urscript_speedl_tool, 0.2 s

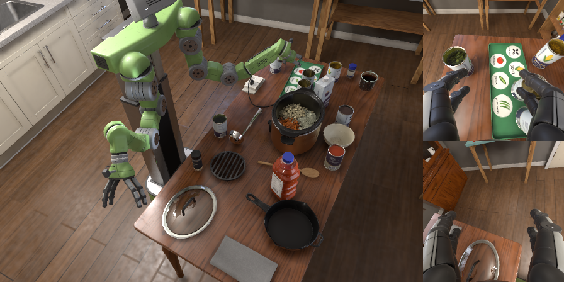R -397 992 588, 4 70 -72, -95 24 18, 126, tips 18 -74 147, 18 74 147, -18 74 147, -18 -74 147. L 372 1119 1562, 35 73 59, 87 -1 -50, 91, tips 19 53 146, 18 -53 147, -18 -54 146, -18 53 147. Base. Camera 1296, -6 75 66, 100 8 0

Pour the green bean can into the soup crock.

speedl(in_tool([0.000, 0.000, 0.000, 0.00, 0.00, 0.00]), a=5) # right
rq_move(0) # right
set_thumb([0.000, 0.000, 0.000]) # right
set_index([0.000, 0.000, 0.000]) # right
set_middle([0.000, 0.000, 0.000]) # right
set_ring([0.000, 0.000, 0.000]) # right
speedl(in_tool([0.058, -0.219, 0.137, 0.02, 0.34, 0.01]), a=5) # left
rq_move(72) # left
set_thumb([0.000, 0.000, 0.000]) # left
set_index([0.000, 0.000, 0.000]) # left
set_middle([0.000, 0.000, 0.000]) # left
set_ring([0.000, 0.000, 0.000]) # left
set_base([0.000, 0.000, 0.00])
